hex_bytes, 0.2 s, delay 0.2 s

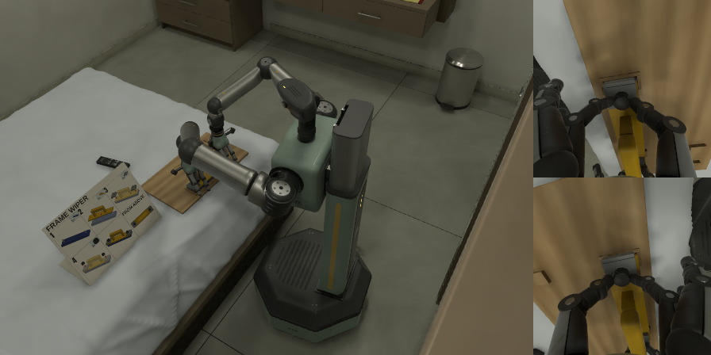R -272 1586 1686, 0 100 0, 71 0 -70, 20, tips 0 -20 144, 23 86 141, 0 17 146, -23 89 140. L -389 1585 1529, 0 100 0, -63 0 77, 20, tips 0 19 144, 23 -86 141, 0 -18 145, -23 -89 140. Base. Camera 1648, -2 72 70, 100 3 0

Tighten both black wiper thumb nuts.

8048048008027FE9FED448007ED8078008008008008158028008008007FB8087FD7FE7FFA19D2280081E8098008008008007E0806800800800800800800
